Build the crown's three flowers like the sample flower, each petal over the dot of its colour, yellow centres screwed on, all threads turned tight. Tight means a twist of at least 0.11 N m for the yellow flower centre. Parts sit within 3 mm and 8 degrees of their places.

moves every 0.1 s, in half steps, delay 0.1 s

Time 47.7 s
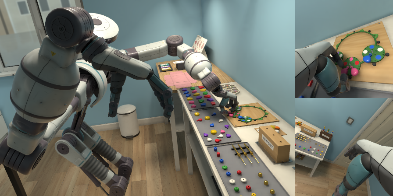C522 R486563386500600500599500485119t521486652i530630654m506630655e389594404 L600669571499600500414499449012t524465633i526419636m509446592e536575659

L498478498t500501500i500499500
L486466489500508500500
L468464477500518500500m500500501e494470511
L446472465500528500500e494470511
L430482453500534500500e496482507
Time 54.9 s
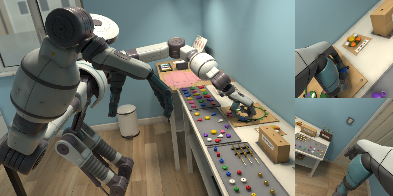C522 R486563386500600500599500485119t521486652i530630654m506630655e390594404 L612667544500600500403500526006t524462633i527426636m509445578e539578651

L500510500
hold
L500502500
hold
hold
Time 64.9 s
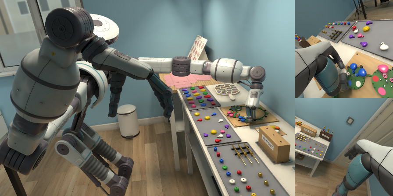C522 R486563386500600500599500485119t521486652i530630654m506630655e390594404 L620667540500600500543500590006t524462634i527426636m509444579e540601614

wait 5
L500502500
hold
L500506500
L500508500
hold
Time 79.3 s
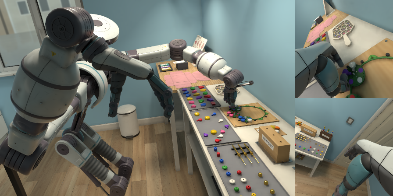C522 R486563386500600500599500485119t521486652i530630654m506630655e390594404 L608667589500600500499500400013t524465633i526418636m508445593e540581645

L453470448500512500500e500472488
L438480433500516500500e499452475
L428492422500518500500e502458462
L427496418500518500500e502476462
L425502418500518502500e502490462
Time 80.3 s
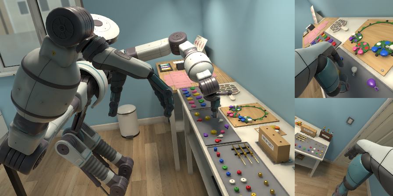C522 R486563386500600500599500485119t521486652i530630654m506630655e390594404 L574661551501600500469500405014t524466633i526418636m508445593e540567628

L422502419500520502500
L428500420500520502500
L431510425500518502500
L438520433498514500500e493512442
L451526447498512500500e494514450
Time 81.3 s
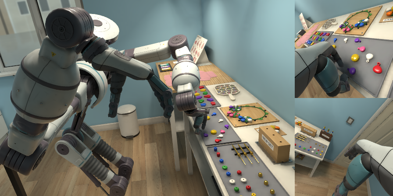C522 R486563386500600500599500485119t521486652i530630654m506630655e390594404 L549667524500600500449500414014t524466633i526418636m508445593e538568603

hold
hold
hold
hold
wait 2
L512502492500504500500
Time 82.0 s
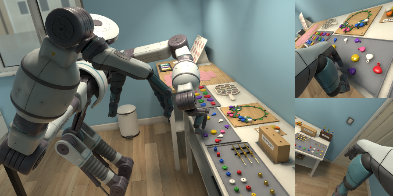C522 R486563386500600500599500485119t521486652i530630654m506630655e390594404 L549667524500600500449500414014t524466633i526418636m508445593e538568603

L521504486500508500500
L523508486500508500500
L516512489
L507520493
L502524498500502498500t500498500i500502500
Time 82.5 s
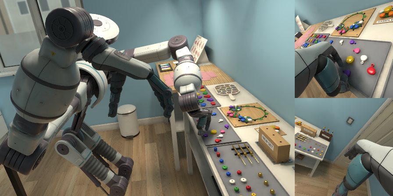C522 R486563386500600500599500485119t521486652i530630654m506630655e390594404 L553668521499600500445500416014t524466633i526418636m508445593e537569601

L500522500t501495500i501506500
L500514500
L500506500t500497500i501506500
Li501506500
Lt500503500i500501499
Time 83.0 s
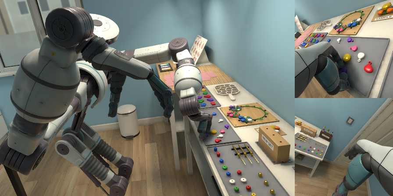C522 R486563386500600500599500485119t521486652i530630654m506630655e390594404 L553673521500600501445501417006t524461633i527424636m508445593e538572600

Lt500500499i500502498m500500499
L500502500m500500496
Lt500496499i500504499
Lm500500496
Lt501496499i501505499m500500496
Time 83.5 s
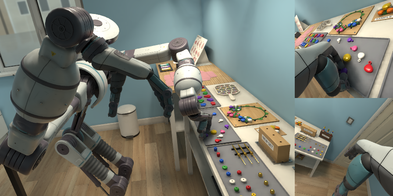C522 R486563386500600500599500485119t521486652i530630654m506630655e390594404 L553673521500600500445501417006t524462633i527426635m508445590e538572600

Lt500494498i501506498m500500496
Li501507498m500500496
L500500500t500493497i501507497m500500496
L500492500t500492497i501508497m500500496
L504482503t500493497i501506497m500500496
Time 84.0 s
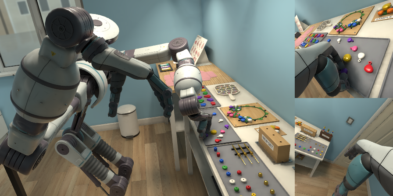C522 R486563386500600500599500485119t521486652i530630654m506630655e390594404 L553672521500600500445501417006t524462633i527427636m509445583e538572601

L515470515500508500500t500495498i501504498m500499497e501468525
L532462533500518502500t500496499m500499499
L552458555500530502500m500500501
L569462573498538500500e506454603
L579478583498544500500t501495498i501505498m501500500e502460611
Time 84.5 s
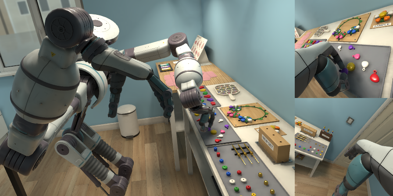C522 R485563385500600500599500485119t521486652i530630654m506630655e390594404 L559665527500600501435500424006t524462634i527427636m509444580e538565610

L583492586500548500500t501494497i501505497m500500499e499474616
L583500586500548500500t501493497i501506497e494482619
L585500586498548500500i501507497m500500499e490490622
L584500588498548500500t500492497e485494617
L584500588498548500500e479496614
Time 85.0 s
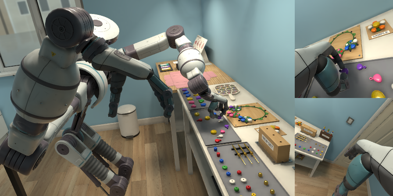C522 R486563386500600500599500485119t521486652i530630654m506630655e390594404 L581662549500600501409500458006t524462634i527427636m509445580e537558640

L582502588498548500500i501507496e476502611
L585500586498546500500e473508607
L580504581498544500500e476516589
L569512573498540500500e477532583
L554514556498530498500e485548564
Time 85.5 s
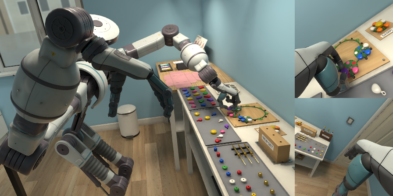C522 R485563386500600500599500485119t521486652i530630654m506630655e390594404 L602662572499600501400499499006t524462634i527427636m509445579e531559667

L535526540498520500500
L521520518498510500500
L509514506
L498510498
L498506498
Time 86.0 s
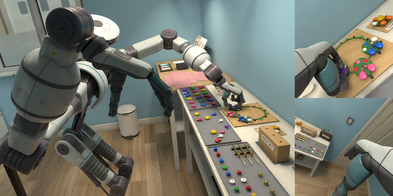C522 R486563386500600500599500485119t521486652i530630654m506630655e390594404 L611666581500600500401500516006t524462634i527427636m509445579e529566676

hold
hold
hold
hold
hold
L500504500500512500500
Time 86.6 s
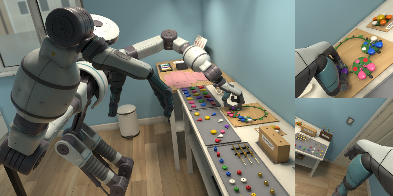C522 R486563386500600500599500485119t521486652i530630654m506630655e390594404 L611667581500600500401500516006t524462634i527427636m509445579e529567676

L502506502500520500500
L503504505500514500500
L502500502500506500500
hold
hold
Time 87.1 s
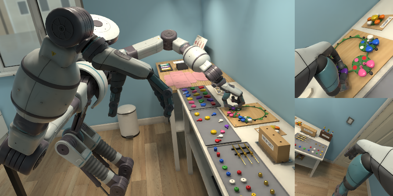C522 R486563386500600500599500485119t521486652i530630654m506630655e390594404 L611668581500600500403500526006t524462634i527427636m509445579e529568678

hold
hold
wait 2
L502502500
L502504500
L500508500
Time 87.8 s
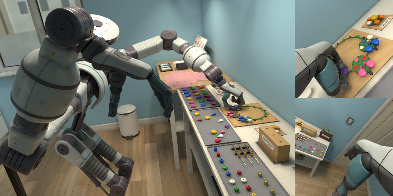C522 R486563386500600500599500485119t521486652i530630654m506630655e390594404 L611668581500600500403500526006t524462634i527427636m509445579e529568678

L500508500
L500506502
hold
L500502500
hold
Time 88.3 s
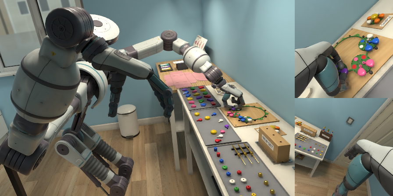C522 R486563386500600500599500485119t521486652i530630654m506630655e390594404 L611669581500600500403500526006t524462634i527427636m509445579e529569678

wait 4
Lt501494497i501505497
L500502500t500498499i500502499
L500504500t500501500i500499500
hold
Lt500502500
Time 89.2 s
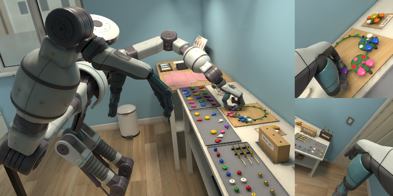C522 R486563386500600500599500485119t521486652i530630654m506630655e390594404 L611669581500600500403500526006t524462634i527427635m509445579e529569678

Lt500502500i500498500
Lt500504500i499496500
Lt500504500i499493500m500501504
Lt500502500m500501508
Lt500499500m500502509
Lm499500508
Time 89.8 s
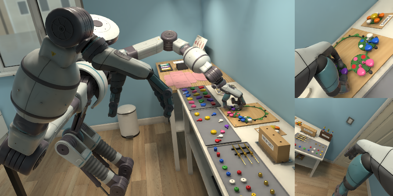C522 R486563386500600500599500485119t521486652i530630654m506630655e390594404 L611670581500600500403500526014t524467634i526420636m509446583e529569678

L500498500m499500506
L500490500
L496478497i500499500e498486500
L481468482500498500500e499478494
L463462462500494500500e500474490
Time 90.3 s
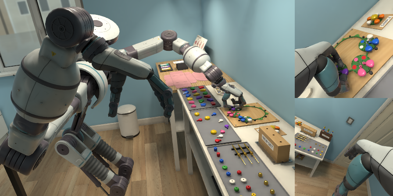C522 R486563386500600500599500485119t521486652i530630654m506630655e390594404 L611668581500600500403500526012t524465634i526419636m508446592e528568678

L437474436500492500500e507478475
L420486419500490500500e515482458
L414504411500488500500e521494445
L420516419500490500500e522502441
L437528438502492500500
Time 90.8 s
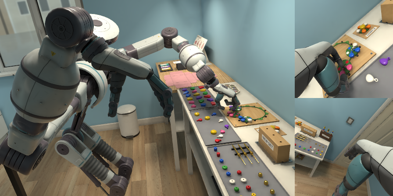C522 R485563386500600500599500485119t521486652i530630654m506630655e390594404 L595662565501600499402501518013t524465634i526418636m508446592e531563670

L458524457502494500500
L478512477
hold
hold
hold
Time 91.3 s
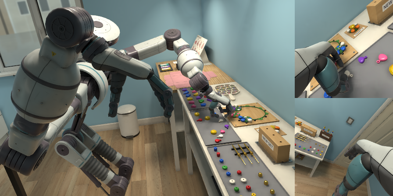C522 R486563386500600500599500485119t521486652i530630654m506630655e390595404 L585667555501600500401500513013t524465634i526418636m508446592e534565662

hold
L499506496500498502500e504500493
L497512495500496502500e504504489
L499518496500496500500e504506489
L498530502500498500500t500498500i500502500e505514495
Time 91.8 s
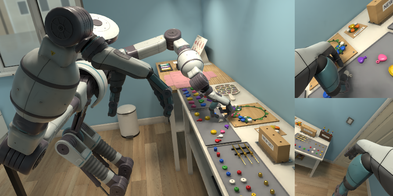C522 R485562386501600500599499485119t521486652i530630654m506630655e390594404 L585667554500600500401500512013t524465634i526418636m508446592e535565660

L502516500t500495500i500505500e502508498
L500512500i500505500
Li501506500
Li501506500
Li501506500
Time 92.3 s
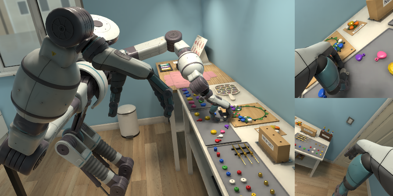C522 R486563386500600500599500485119t521486652i530630654m506630655e390594404 L584672554500600500401500511006t524461634i526423636m508446592e536568659

Lt500501499i500501499
Lt501498498i500503498m500500498
Lt501494497i501505497m501500496
Li501506497
Lt501492497i501507497m500500496
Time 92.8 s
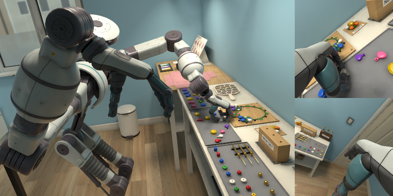C522 R486563386500600500599500485119t521486652i530630654m506630655e390594404 L584672554500600500401500511005t524462633i527426636m508446590e535568659

Lm500500496
Lm500500496
Lm500500496
L500492500
L502480502500502500500m500500496
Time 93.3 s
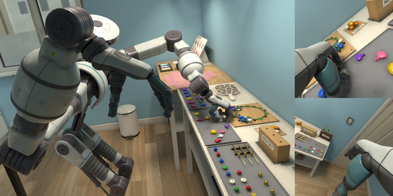C522 R486563386500600500599500485119t521486652i530630654m506630655e390594404 L584672554500600500401500511005t524462633i527426636m509446584e535568659

L509468506500514500500
L520462512500530500500
L533460521500550500500m500499498e477470553
L540464526500562502500e476466550
L540476526498560502500e479460533
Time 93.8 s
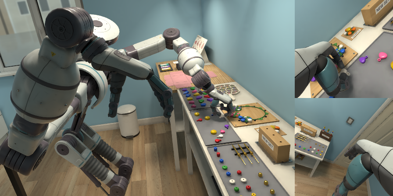C522 R485563386500600500599500485119t521486652i530630654m506630655e390594404 L588664556500600501405500531005t524462633i527426636m509446580e532563666

L532490523498552502500e485474522
L529496518498548500500e491486513
L529498518500544500500e496502511
L531498518500542500500e500538522
L529498516498542502500e501576537
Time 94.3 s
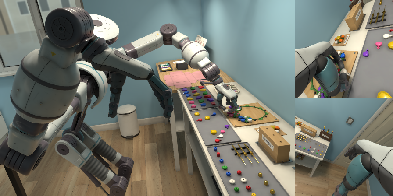C522 R486563386500600500599500485119t521486652i530630654m506630655e390594404 L597661562500600501430500572006t524462633i527426636m509445579e529557672

L527502518498542502500e500600539
L529500518498544500500e500610531
L531504520500550500500e504618511
L535502521500554500500e505618493
L538504524500562502500e508614469
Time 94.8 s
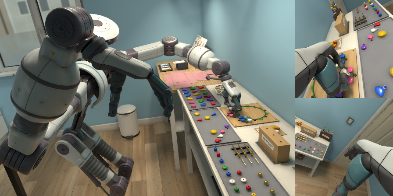C522 R486563386500600500599500485119t521486652i530630654m506630655e390594404 L604660567500600500464500593006t524462633i527426636m509445579e530582679

L543504529500570502500e521586437
L545504529500572500500e529548414
L544506525502568500500e533518398
L535512519502558500500e531506398
L526520511504542499500
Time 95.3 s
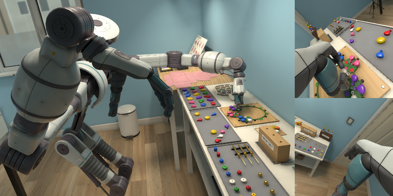C522 R486563386500600500599500485119t521486652i530630654m506630655e390594404 L615661574500600498523502597006t524462633i527426636m509445579e535601663

L515520507504524499500
L505516503504510499500
L502510502
L502506500
hold
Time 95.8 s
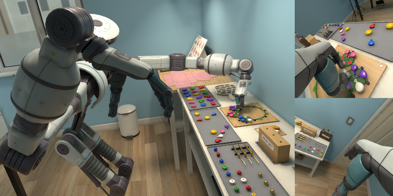C522 R486563386500600500599500485119t521486652i530630654m506630655e390594404 L619665576500600499543501591006t524462633i527426636m509445579e538603651

L500502498
hold
hold
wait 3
L500502500
L500504502500502500500
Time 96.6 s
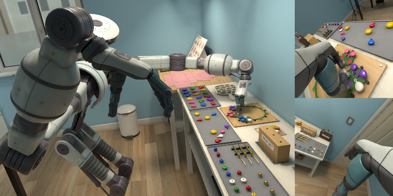C522 R486563386500600500599500485119t521486652i530630654m506630655e390594404 L619666576500600500542500591006t524462633i527426636m509445579e538603651

L500506502
hold
L500502500
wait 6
L500502500
L500504500
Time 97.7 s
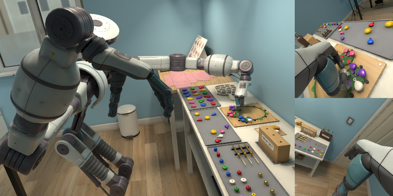C522 R486563386500600500599500485119t521486652i530630654m506630655e390594404 L619667576500600500543500590006t524462633i527426636m509445579e538603650

L500508500
L500508500
L500506500
hold
hold
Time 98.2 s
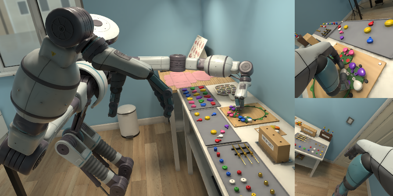C522 R486563386500600500599500485119t521486652i530630654m506630655e390594404 L619669576500600500543500590006t524462633i527426636m509445579e538604650

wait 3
Lt501494498i501506497m500499500
L500502500t500498499i500502499m500499500
L500504500t500501500i500499500m500501500
Lm500501500
Lt500502500i500498500
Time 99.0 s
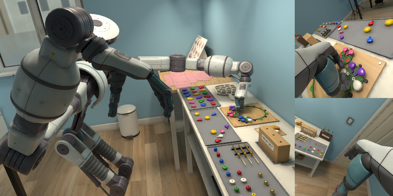C522 R486563386500600500599500485119t521486652i530630654m506630655e390594404 L619669576500600500543500590006t524462633i527426636m509445579e538604650

hold
Lt500504500i499494500m500501506
Lt500503500m500500507
Lt500501500m500500507
Li500499499m500500508
Lm500500507
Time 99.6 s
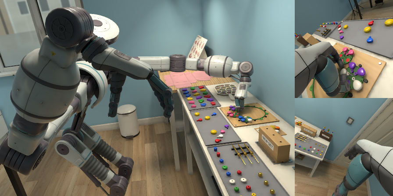C522 R486563386500600500599500485119t521486652i530630654m506630655e390594404 L619669576500600500543500590013t524466633i526419636m509446586e538604650

L500498500
L500488500
L498478498500498500500i500499500
L487468483500490500500
L473466462500480500500e494482540
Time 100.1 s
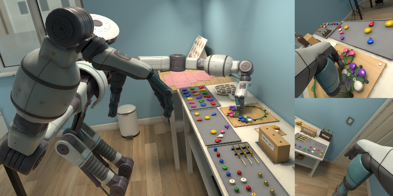C522 R486563386500600500599500485119t521486652i530630654m506630655e390594404 L619667576500600500543500590012t524465633i526419635m509446592e538603651

L455472440500468500500e489482555
L440482421500460500500e487486555
L431492407498454500500e488488549
L428496400498450500500e491482535
L424500399498448500500e496476522
